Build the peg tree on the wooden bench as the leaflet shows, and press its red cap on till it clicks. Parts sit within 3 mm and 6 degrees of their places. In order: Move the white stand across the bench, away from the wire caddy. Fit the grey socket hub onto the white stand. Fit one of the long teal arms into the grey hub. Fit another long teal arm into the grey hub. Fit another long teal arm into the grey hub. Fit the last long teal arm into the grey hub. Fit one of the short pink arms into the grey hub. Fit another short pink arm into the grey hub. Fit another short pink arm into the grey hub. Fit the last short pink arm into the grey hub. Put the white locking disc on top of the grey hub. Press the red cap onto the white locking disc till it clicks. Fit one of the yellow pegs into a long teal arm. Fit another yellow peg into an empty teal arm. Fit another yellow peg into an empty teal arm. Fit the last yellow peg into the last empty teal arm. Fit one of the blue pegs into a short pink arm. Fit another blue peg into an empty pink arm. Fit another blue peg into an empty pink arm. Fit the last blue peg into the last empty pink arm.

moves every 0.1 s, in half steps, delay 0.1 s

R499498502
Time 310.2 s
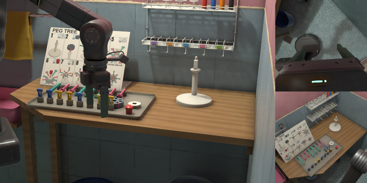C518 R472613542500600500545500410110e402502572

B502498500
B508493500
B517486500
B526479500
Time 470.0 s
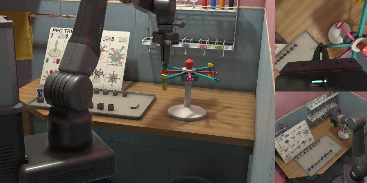C518 R531607666502600497566496425007e474509605

R499504497
hold
hold
R499498497501500498517
hold
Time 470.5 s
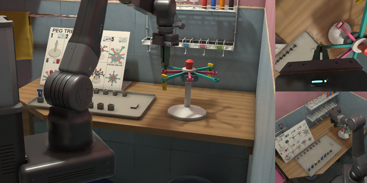C518 R531608666503600497566496425007e474509605

hold
hold
hold
R498488496
R497474498
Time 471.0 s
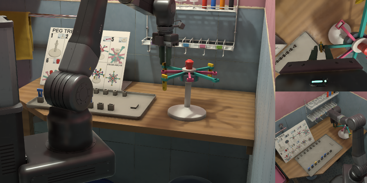C518 R531608666503600497566496425024e474509605

R480464498500504500500
R458460496500506500500
R423464496500512500500
R394474495502518501500
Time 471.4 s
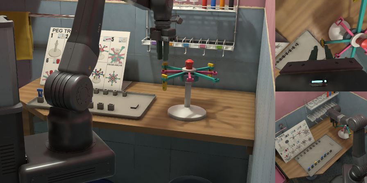C518 R525601665503600497563496423024e468505600

R378488495501524503500
R376496494501528503500
R375502495502530501500
R375506495502534501500
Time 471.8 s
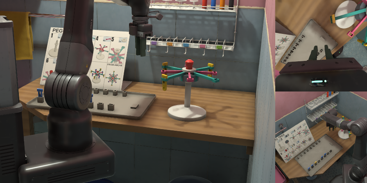C518 R499599665502600497548497412024e457500591

R376510494501536503500
R378514495502536504500
R378520495503536502500
R377524496502536501500
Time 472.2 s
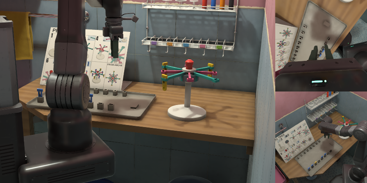C518 R475601664501600498526498404024e450499587

R379530496501536503500
R382536495501534503500
R385544497503532502500
R387552498503532502500
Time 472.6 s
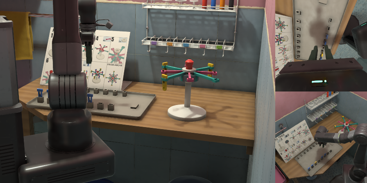C518 R446608663501600499497499400024e442499587

R395564496501528503500
R406574498501524503500
R429576498502518501500
R455574497502512501500
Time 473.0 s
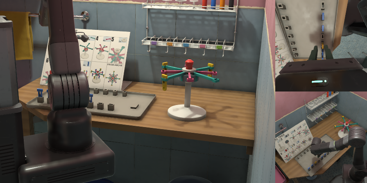C518 R424623663500600500477500403024e433502596

R478558498
R493540500
R500520500
R501508498
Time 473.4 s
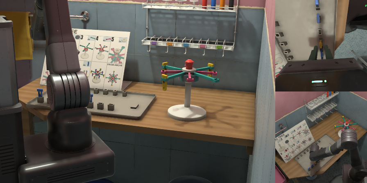C518 R420634662500600500474500403024e429505602

hold
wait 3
R503498499
R504498500
hold
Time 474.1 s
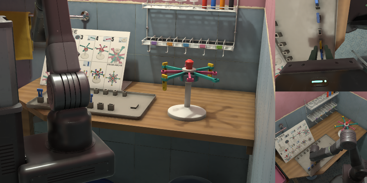C518 R420634662500600500474500403024e429506602

R502500501
hold
hold
R501512498
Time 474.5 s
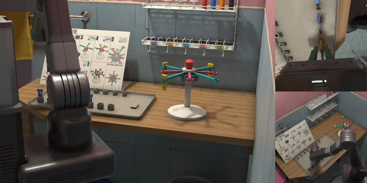C518 R420634663500600500474500403024e429506602

R501522498
R501526498
R501520498500500500476
R501512498
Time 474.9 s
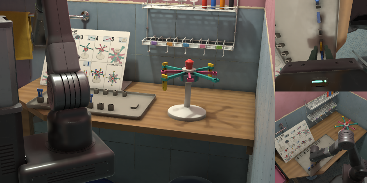C518 R420639663500600500474500403024e427508606

hold
hold
hold
hold
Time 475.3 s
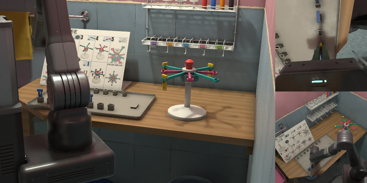C518 R420640663500600500474500403007e427508606

hold
R503496499
R503490499
R501466498
R504442498
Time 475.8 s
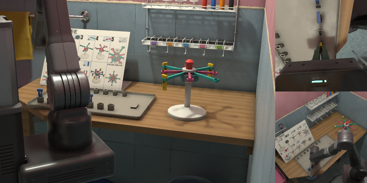C518 R420638663500600500474500403007e427507606

R515422495500498500500
R529412490500494500500
R555410482500488500500
R581414474500486500500
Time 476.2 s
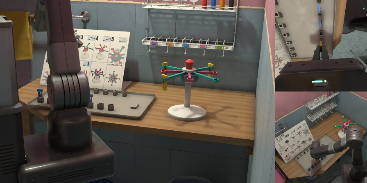C518 R427619661500600501479501402007e436500590

R597424469498484499500
R605436467498482499500
R611446466501480498500
R613450462501478498500
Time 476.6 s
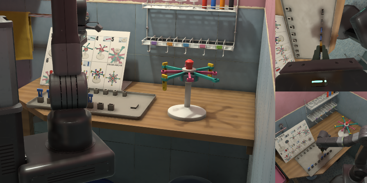C518 R449604654499600501492501400007e445496575

R616456462499476497500
R617460463499476497500
R619464464501474498500
R619468464501474498500
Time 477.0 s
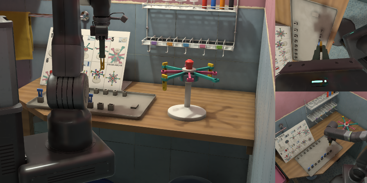C518 R470596647499600502507502400007e448495568

R620470462499474497500
R620474462499474497500
R622476463498474499500
R622480463498474499500
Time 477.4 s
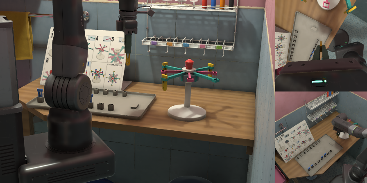C518 R499589638499600502529503404007e451495567

R622482463501474498500
R623484461501476498500
R623486461501476498500
R623490461498476499500
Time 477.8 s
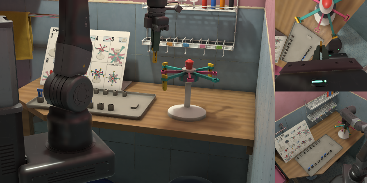C518 R525585630498600503546504411007e459496573

R623492461498478499500
R623496461501480498500
R623502461501482498500
R622506463501484498500
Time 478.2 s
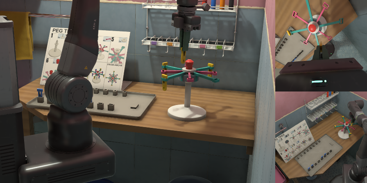C518 R552583622498600503559504420007e474500580

R614514465498486499500
R601522467498488499500
R574532477
R546538485501498498500
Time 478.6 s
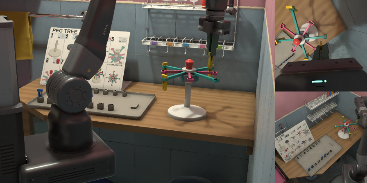C518 R572587616497600502566504425007e487505583

R518532492
R504522498
R498514499
R498508499
